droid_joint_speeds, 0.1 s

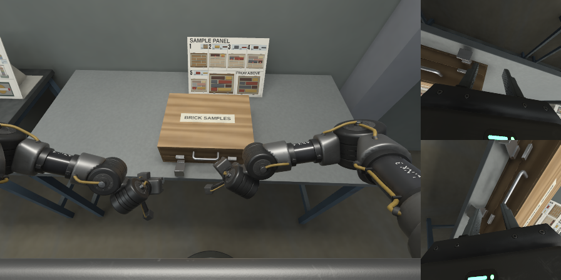R joints 61 18 -105 109 -44 -68 21, 466 -44 111, 58 20 -79, 55 61 57, 43. L joints 65 37 -120 120 -31 -71 -33, 430 212 92, 57 -2 -82, -4 100 -6, 53. Torso joints 936. Base. Head 0 54. Camera 123 0 782, 58 0 -81, 0 -100 0

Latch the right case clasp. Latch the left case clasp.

[0.05, -0.13, -0.20, -0.03, -0.30, -0.15, -0.26, 0.61, -0.22, -0.21, 0.29, -0.15, -0.36, -0.20, 0.08, 0.51, 0.000, 0.000, 0.000, 0.00, 0.00, 0.00]
